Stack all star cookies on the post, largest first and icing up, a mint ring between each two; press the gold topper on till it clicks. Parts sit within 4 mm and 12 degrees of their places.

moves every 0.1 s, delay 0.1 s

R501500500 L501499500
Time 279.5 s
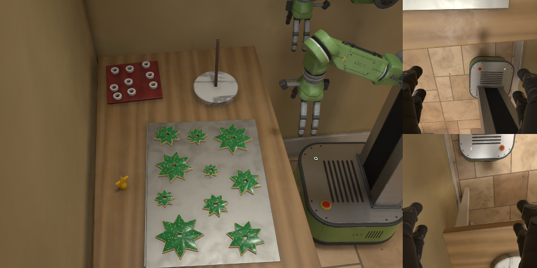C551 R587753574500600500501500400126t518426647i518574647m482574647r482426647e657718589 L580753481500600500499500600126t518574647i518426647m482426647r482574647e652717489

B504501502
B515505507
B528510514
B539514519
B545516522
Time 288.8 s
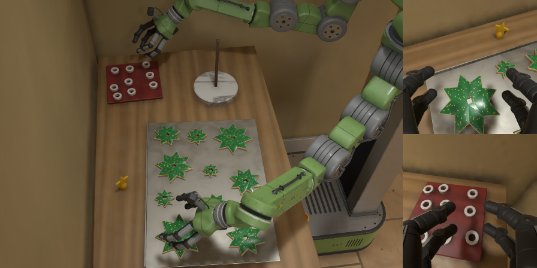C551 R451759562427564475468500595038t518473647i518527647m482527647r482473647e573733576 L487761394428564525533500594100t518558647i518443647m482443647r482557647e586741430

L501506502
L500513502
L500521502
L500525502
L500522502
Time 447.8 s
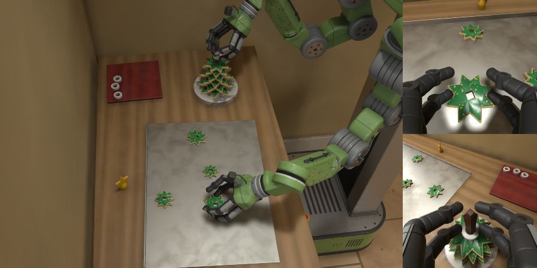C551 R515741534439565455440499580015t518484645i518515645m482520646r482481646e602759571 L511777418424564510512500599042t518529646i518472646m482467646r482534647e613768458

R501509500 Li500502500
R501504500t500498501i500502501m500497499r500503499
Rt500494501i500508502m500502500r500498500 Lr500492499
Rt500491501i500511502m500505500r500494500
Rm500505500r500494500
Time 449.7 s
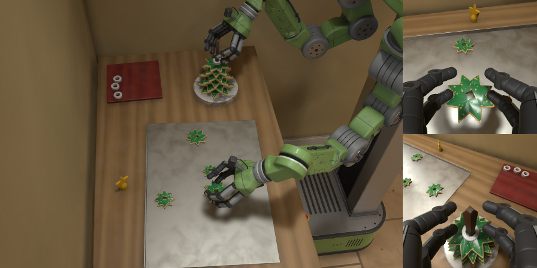C551 R516740535439565455440499580035t518474646i518525647m482526646r482474646e603759571 L512762425424564512515500599037t518527646i518475645m482468646r482534647e611762459

R527487521e513498507 L502477538500504500500
R533483526i500499500e513499508 L502478538500504500500
R533482532i500500499m500499500r500501500e512496508 L502479538501504500500e500497505
R525483533i500501500m500500501r500500501e505495508 L501480537501503500500e497497508
R496493524500500499500i500501500e486496507 L501481538500503500500
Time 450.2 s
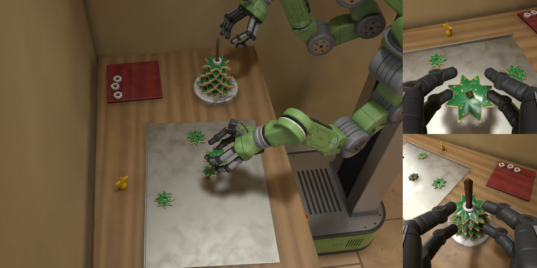C551 R531732548438564455441499580035t518474646i518525646m482526646r482474646e610757575 L512750446425564517522500598037t518527646i518475645m482467647r482533647e611760464

R465503513 L501481538500504500500
R450509505 L500482538500504500500
R448511499500501500500m500499499r500501499 L501482538500504500500
R450511495 L502481539501504500500
R451511494 L503481539501504500500
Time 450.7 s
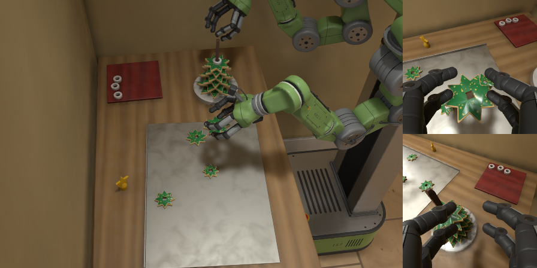C551 R513734553439565455440501580035t518474646i518526646m482526647r482474647e595756577 L512741465426564521527500596037t518527646i518475645m482467647r482533647e610756468

R451511494e468501498 L503482538500504500500e491493509
R451512493500501502500 L502482538500504500500
R450512493 L501482538500503500500
R450512492 L502482539501503500500
R451513492500501501500 L503483539501504500500
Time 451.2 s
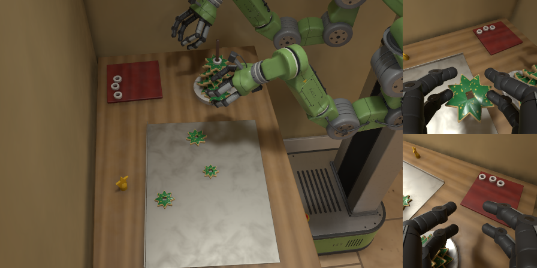C551 R485741549439565455441500581035t518474646i518526646m482525646r482475646e578755576 L513732487428564525533500594037t518527646i518475645m482467647r482533647e606752474

R451513492 L502483539500504500500
R451514493 L502483538500504500500
R451515493 L502484539500504500500
R451515493500502502500 L502485539501503501500
R452516493 L503485540501503501500
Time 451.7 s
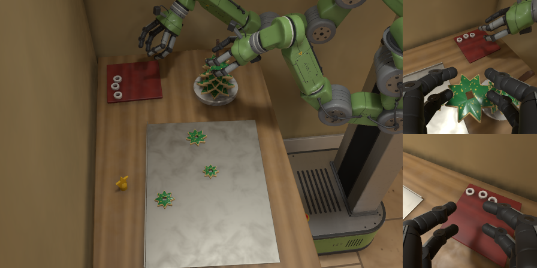C551 R455750545439565455441501581035t518474646i518526646m482525646r482475646e559746573 L514722511430565530540500592037t518527646i518475645m482467647r482533647e602744484

R454520494 L503488540500504500500
R456523495 L502492540500504500500
R464526498 L502498535501503500500
R474526500500501501500 L502502528501503500500
R484520500 L503502519
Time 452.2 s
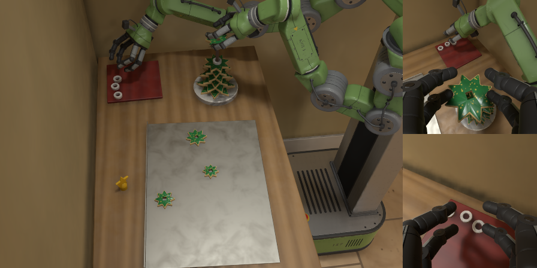C551 R431763543438565456442501582035t518474646i518526646m482525646r482475646e546734573 L514718532432565534545500589037t518527646i518475645m482467647r482533647e599740492

R492513500 L502501511500501501500
R497506500 L502501504
R500501499
hold
R502499499
